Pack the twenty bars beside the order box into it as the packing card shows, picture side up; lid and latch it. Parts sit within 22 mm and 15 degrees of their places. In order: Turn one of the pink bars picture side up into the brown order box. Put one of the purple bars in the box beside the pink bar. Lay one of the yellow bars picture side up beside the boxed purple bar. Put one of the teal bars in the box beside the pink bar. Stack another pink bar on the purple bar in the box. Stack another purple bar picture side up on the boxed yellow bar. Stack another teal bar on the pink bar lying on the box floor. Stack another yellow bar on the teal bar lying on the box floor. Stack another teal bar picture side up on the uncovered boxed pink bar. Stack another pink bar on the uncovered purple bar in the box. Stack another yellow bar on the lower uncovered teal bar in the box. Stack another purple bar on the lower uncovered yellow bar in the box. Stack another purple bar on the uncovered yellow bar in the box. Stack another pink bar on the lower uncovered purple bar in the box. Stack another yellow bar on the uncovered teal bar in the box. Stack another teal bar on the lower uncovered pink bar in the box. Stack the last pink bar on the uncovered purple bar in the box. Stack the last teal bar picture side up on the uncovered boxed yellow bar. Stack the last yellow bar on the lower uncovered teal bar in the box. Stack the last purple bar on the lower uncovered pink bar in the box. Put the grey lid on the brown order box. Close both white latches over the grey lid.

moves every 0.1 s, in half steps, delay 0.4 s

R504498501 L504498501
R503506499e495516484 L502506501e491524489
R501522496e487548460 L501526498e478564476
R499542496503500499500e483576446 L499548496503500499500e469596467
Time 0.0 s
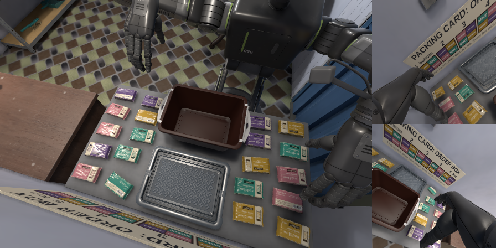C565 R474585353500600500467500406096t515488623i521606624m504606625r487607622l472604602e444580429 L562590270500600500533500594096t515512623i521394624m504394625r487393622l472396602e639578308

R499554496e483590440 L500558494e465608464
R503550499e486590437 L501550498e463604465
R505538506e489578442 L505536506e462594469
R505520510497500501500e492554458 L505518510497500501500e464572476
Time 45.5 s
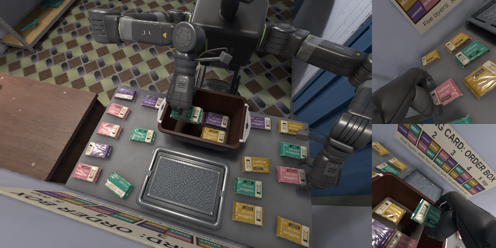C565 R496620323500600500472500404034t515513624i515580625m506545563r490543556l478542551e433584385 L592648275502599512516488598042t515492624i515414625m506457574r490460566l479461560e650609350

R499598504 L498540506
R499584504 L499530504500500500500
R499570504 L499522504
R497550501
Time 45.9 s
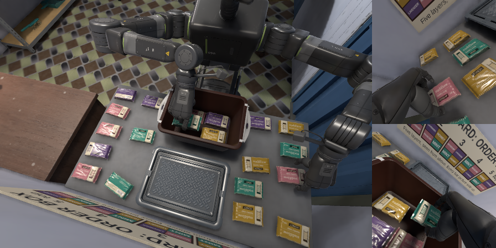C565 R496638323500600500473500404034t515513624i515580625m506545563r490543556l478542551e431590383 L591653275502599512516488598046t515495624i515412625m506457574r490460566l479461560e650610350

R499528502
R499510502 L499496502
hold
hold
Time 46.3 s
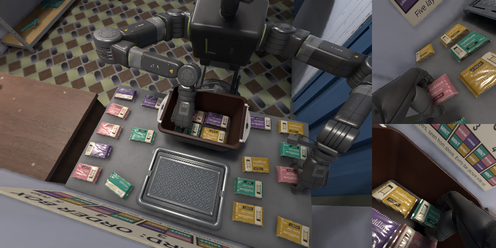C565 R496653323500600500473500404034t514513624i515580625m506545563r490543556l478542551e430599380 L592659276502599512516488598046t515495624i515412625m506457574r490460566l479461560e651611350

hold
Rt501514498i502486498 L499498502t500494500i500505500
R499494502t500499500i500499500 L499500502t500489500i500511500
Ri500501500 Lt500488500i500512500
R499490502t500499500i500502500 L499500504t500499500i500501500
R499472504t500499500i500502500 L499502504t500491499i501510499m500500499r500500498l500500499
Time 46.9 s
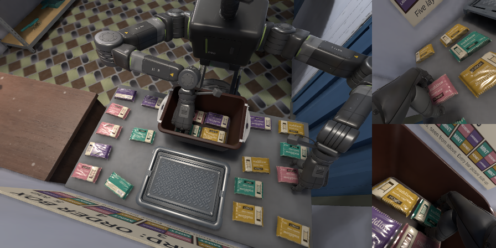C565 R496657323500600500473500404034t514513624i515580625m506545563r490543556l478542551e430601379 L591659275502599512516488598046t515495624i515412625m506457574r490460566l479461560e651611350

R499448504t500498500i500502500 L499498504t501480497i502520497m500500497r500500497l501500497
R499418502i500501500m500499504r500498502l500499501 L499478502t502475496i503525496r500500497
R497394501m500498507r500499504l501498505e510446514 L497450503m500500497r500500497l501499497
R494380505t501500500m500499508r500497505l500499503e508440521 L492418506t502473495i503528494m500500497r500500497e495492496
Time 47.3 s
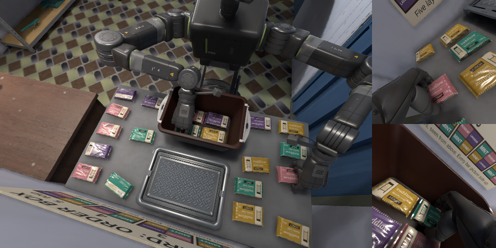C565 R496657323500600500473500404038t514511624i515582625m506545563r490543556l478542551e430601379 L591660275502599512516488598036t515489625i515418626m506457574r490460566l479461560e651612350

R486384512m500500506r500499506l501499506e502448526 L483402515m500500497r500500497l500500498e486468491
R459404529t500501500m500501504 L468402528503502499500m500500497r500500497l500500498e480454490
R431434545500498500500m500500503r500501503l501499504 L454410540504504499500
R406466558m500500502r500500502 L439426554507504498500m500500497r500499497l500499498
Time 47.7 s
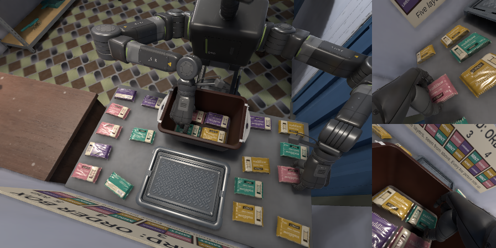C565 R496642323500600500473500404040t514509624i515584625m506543566r490541558l478541553e430594382 L591656275502599512516488598034t515487624i516419625m507457571r490460562l479460556e650611350

R400488565500498500500 L430438562507504498500
R397498566500498500500 L425450564507506498500
R399498567e438538604 L424454566506506500500t503473495m500499498r499499499l500499498e464464482
R399498567502498501500e446538609 L426456567507506498500
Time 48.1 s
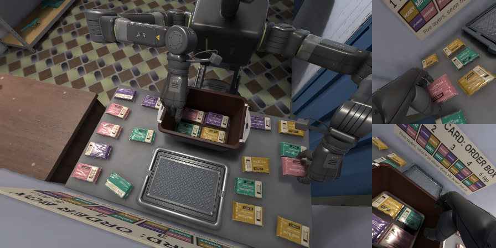C565 R489623328500600500474500404039t515510624i515584625m506544573r490540564l479539559e426586391 L586638280502599513517486598034t515487624i516420625m507457567r490460559l479460554e647604349

R399498567500496500500 L426454567507504498500
R400502565 L424456566507504498500m500499499r500498499
R400506565 L424456566506506500500
R402516563502498501500 L424460566506506500500
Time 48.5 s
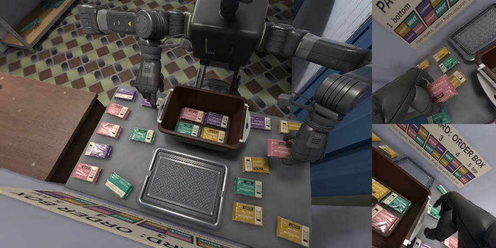C565 R468621340500600499475500403039t515510624i515584625m506543574r490540566l479539559e412593410 L571627293504598518520482596034t515487624i516420625m507456564r490459557l478459552e641597345

R404528564 L424466568506504500500e441460488
R410546559 L423478570505504497500e438458491
R415560555 L423488572504504499500
R428574548499498502500 L423502570
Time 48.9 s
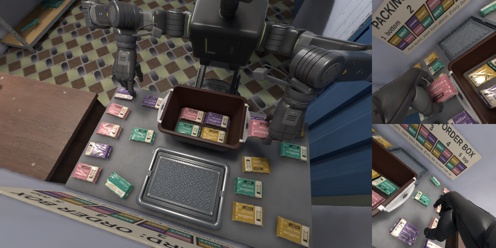C565 R448622353501600499477499403039t515510624i515584625m506543574r490540566l479539559e404604433 L556619306506597522523478595035t515487624i516420625m507455563r490457556l478458551e632590342

R436582543 L429516566504502501500
R452572533 L443522553
R466552523e516522543 L461520538
R486526512e507514519 L481512519
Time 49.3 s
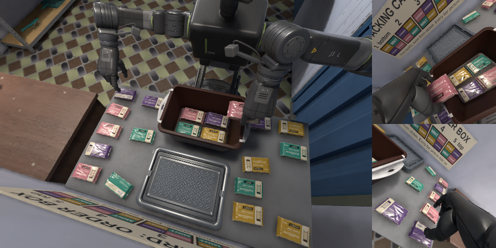C565 R431629364501600500478500403039t515510624i515584625m506543574r490540566l479539559e404616454 L542614319508597525526474593035t515487624i516420625m507455563r490457556l478458551e620582339

R496508505
hold
hold
hold
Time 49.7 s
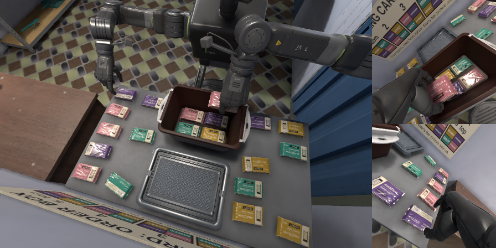C565 R417646372500600500479500402039t515510624i515584625m506543574r490540566l479539559e409623469 L528618332508596526527473592035t515487624i516420625m507455563r490457556l478458551e609580337

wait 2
R504496499 L504498501
R506496500
L504498499
hold
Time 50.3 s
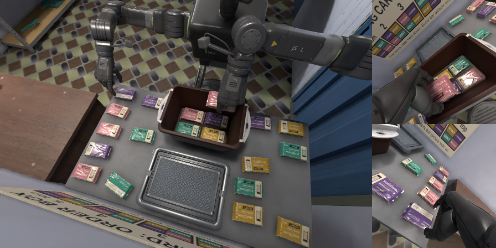C565 R417647373500600500478500402039t515510624i515584625m506543574r490540566l479539559e409624470 L527619332508596526527473592035t515487624i516420625m507455563r490457556l478458551e608580337

hold
hold
R504512501t500495500i500505500 L504522501
R504526501 L504550501e505518491
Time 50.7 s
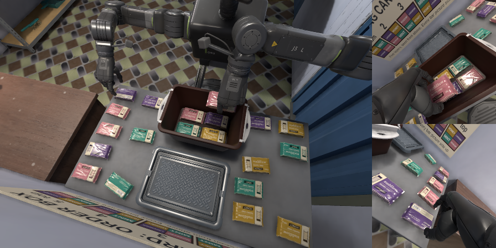C565 R417647373500600500478500402039t515510624i515584625m506543574r490540566l479539559e409624470 L527619332508596526527473592035t515487624i516420625m507455563r490457556l478458551e608580337

R504538501 L504582501500498500500e507530485
R502540501500502500500i500501500 L504598501e505536483
R504534501 L504602501
R504526501 L504594501t504473495i502527495
R502514501 L501572503
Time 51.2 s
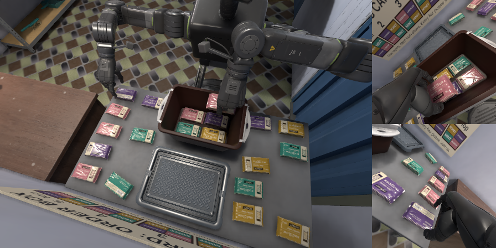C565 R417650373500600500478500402044t515507624i515587625m506543574r490540566l479539559e410624471 L527624332508596526527473592035t515487624i516420625m507455563r490457556l478458551e609582336

L501548503
R501498503 L501522503
Lt500472494
hold
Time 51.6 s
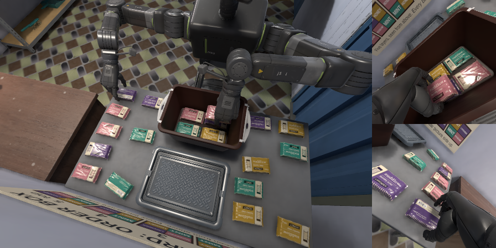C565 R418657373500600500478500403046t515505624i515588625m506543574r490540566l479539559e411624473 L527644332508596526526472593035t516487624i516420625m507455563r490457556l478458551e610590332

hold
R502498501t500503500i500497500 Lt501480497i502521497
R502500501t500509500i500492500 L503496499t501493499i501507499
R502500501t500512500i500488500 L503494499t500501500i500499500
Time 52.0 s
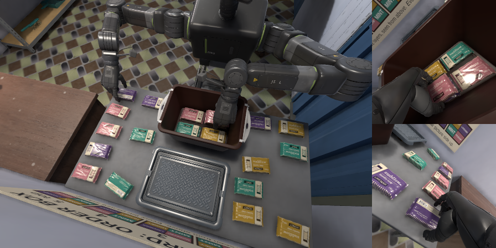C565 R418658373500600500478500403046t515505624i515588625m506543574r490540566l479539559e411624473 L527651332508596526526473593035t518487624i515420626m507455563r490457556l478458551e609593331

R502500501t500501500i500497500 L502490501t500501500
R502500501t501506500i501493500m500500499 L501474503t500502500i500499500
Rt501517498i502484498m500500497r500500497l500500498 L501454503t500502500i500499500
Rt502527495i503475495 L502428501i500499500m500501504r500502504l500501503e500464515
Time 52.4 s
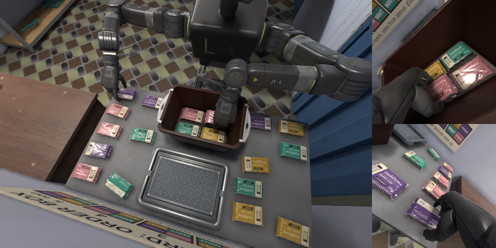C565 R418659373500600500478500403041t515508624i515585625m506543574r490540566l479539559e411624473 L527651332508596526526473593035t517487624i515419626m507455563r490457556l478458551e609593331

R502494501m500500497r500500497l501500497 L502404501501500503500t499501500m500502507r500501503e502456520
R502472501t502528495i502474495m500500497r500500497 L503392497506496508500m500502507r500502507l501502506e510458522
R506446500501500498500m500500497l501501498 L503400490510490516500t499500500m500500506r500501504l500501504
R523420488501504490500m500500497r500500497l500500498 L504422480516482528500t499500500m500500505r500500504l500500503
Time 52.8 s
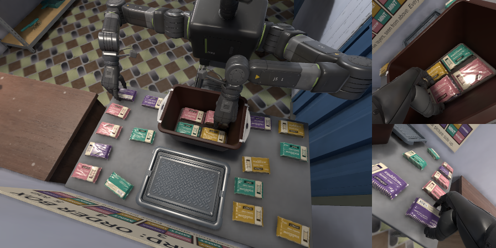C565 R418659373500600500478500403035t515512624i515580626m506544573r490540565l479539559e411624473 L527646332507596526526473593038t517489624i515417626m507455563r490457556l478458551e610591332

R541410475502508480500 L504446474523474539500r500500502l500500502
R558416462505512470500m500500497r500501497l500500498 L505466470528472545500r500500502
R571426455505514464500 L503470470528470545500r500500502
R576434453504516459500m500500497r500501498l500501498 L503470470527470546500r500500502l501500501
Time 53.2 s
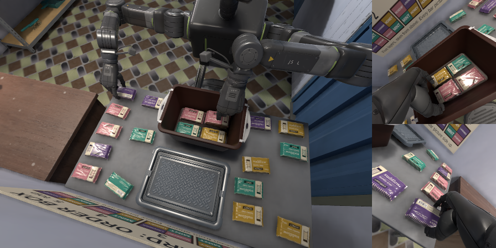C565 R418655373501600500478500403034t515513624i515580625m506544569r490540561l479539556e410624472 L527627331502596530525471592038t516490624i515416626m507457571r490459562l478460556e612584336

R578436453505516458500 L503470471527470546500r500501501
R578436451505518458500e492464426 L502472473527470546500e549538509
R578438451505518458500i503473494m500501499r499501499l500501499e496460434 L502474473527470546500l500501501e545536510
R580442452505516458500 L502474473527470546500e544538514
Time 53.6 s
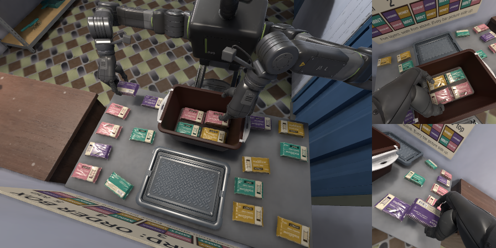C565 R429638366520598502471508405034t515513624i515580625m506544565r490541558l479540553e405618458 L526618326468585543517461590039t515490624i515416626m507457574r490459565l478460558e622590336

R582446453505516458500 L500476475527470546500e539536515
R583450449506518456500r500502499l500501499 L500474475527472546500
R585456449506520454500 L499476477527472546500
R588464448506520454500 L498480479525472541500
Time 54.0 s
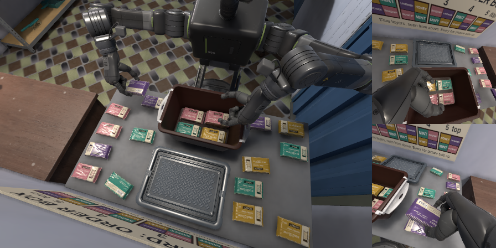C565 R445626356547588501464521409034t515513624i515580625m506544563r490541557l478541552e403611444 L525611320435560546513449585039t515490624i515416626m507457574r490460566l479461559e631598338

R590468447505520451500 L497480482522476536500
R590476447505520451500 L498484487518482529500
R594482448505520451500 L499488491512488521500
R597486447505520451500e514492444 L501494496507492511500
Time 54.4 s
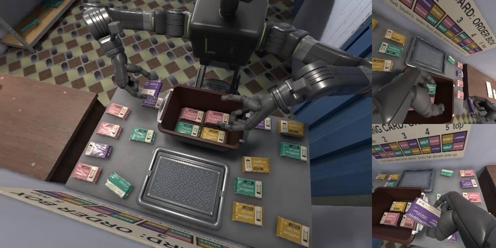C565 R463615345572570497462536415034t515513624i515580625m506545563r490543556l478542551e404605432 L523605314412526539515437576039t515490624i515416626m507457574r490460566l478461560e639605341

R597488447506520449500e519490441 L502496501
R592490449505520451500e521490442
R586490454506518456500
R570492464503514463500
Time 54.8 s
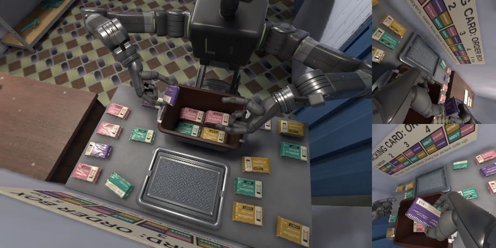C565 R482609333590542489465552422034t515513624i515580625m506545563r490543556l478542551e406603420 L522601310404502528519431570038t515490624i515416626m507457574r490460566l478461560e642609343

R550492474502512473500
R525496487
R509496497499502496500
R499498502
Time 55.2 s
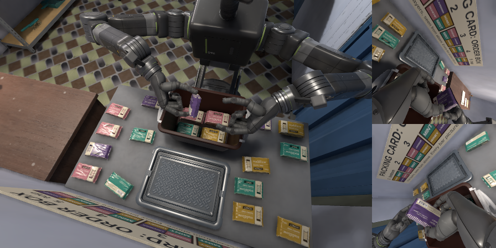C565 R502607322597512477475566429034t515513624i515580625m506545563r490543556l478542551e410601408 L523601310404500527519430569038t515490624i515416626m507457574r490460566l478461560e643609343

hold
hold
hold
hold
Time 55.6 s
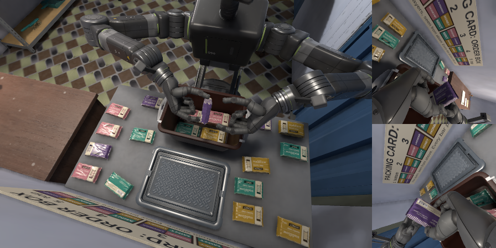C565 R509605318596500473480570431034t515513624i515580625m506545563r490543556l478542551e412600403 L523601310404500527519431569038t515490624i515416626m507457574r490460566l478461560e643609343

Rt503527494 L499498504
R499498504
hold
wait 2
L485500508499498504500t500505500i500495500
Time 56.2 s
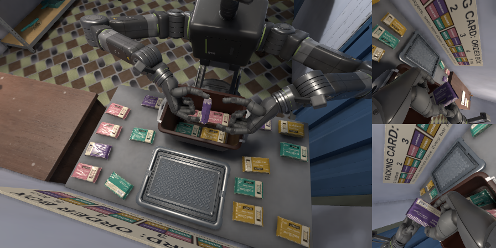C565 R508606318596500473480569431034t515514624i515580625m506545563r490543556l478542551e412600403 L523601310404500527519431569038t515490624i515416626m507457574r490460566l478461560e643609343

L469500511500496506500
L460500514500496506500e481486488
L462498513
L465498512
L470498509
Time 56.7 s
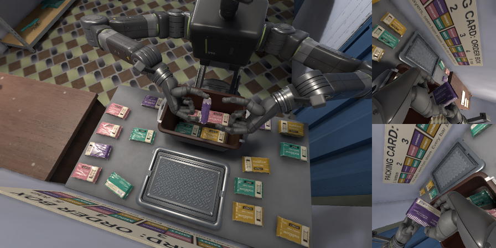C565 R508606318596500473480569431034t515514624i515580625m506545563r490543556l478542551e412601404 L522601310404500526519431570040t515491624i515415626m507457574r490460566l478461560e642609343

L481498507
hold
hold
L501496503
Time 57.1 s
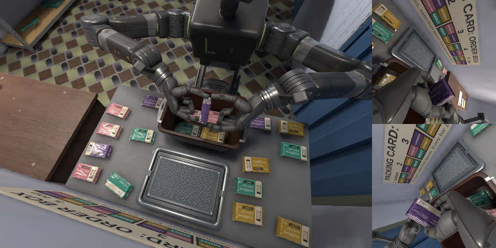C565 R508606318596500473480569431034t515514624i515580625m506545563r490543556l478542551e412600404 L514601313403497525520431570046t515495624i515412626m507457574r490460566l478461560e638606340

hold
Lt500494500i500504500
L499498502t500488500i500510500
Lt500488500i500511500
Lt500496500i500506500
